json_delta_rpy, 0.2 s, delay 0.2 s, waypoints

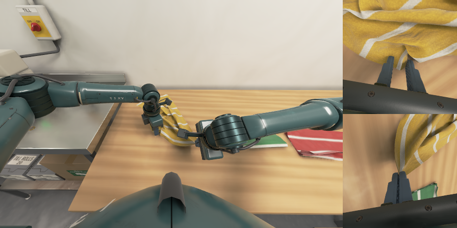R 363 -102 897, 45 9 -89, 88 12 45, 1. L 475 78 834, 2 0 -100, -89 -45 -2, 24. Base. Head 0 43. Camera 112 0 1282, 73 0 -68, 0 -100 0

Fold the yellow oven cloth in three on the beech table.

{"right": {"position": {"x": 0.5, "y": 0.7, "z": 0.2}, "rotation": {"roll": 0.0, "pitch": -0.2, "yaw": 0.1}}, "left": {"position": {"x": 2.0, "y": 1.3, "z": -3.0}, "rotation": {"roll": 0.4, "pitch": -0.1, "yaw": 0.2}, "grip": 0.20}, "base": {"forward": -0.3, "left": -0.9, "turn_left": 0.0}}
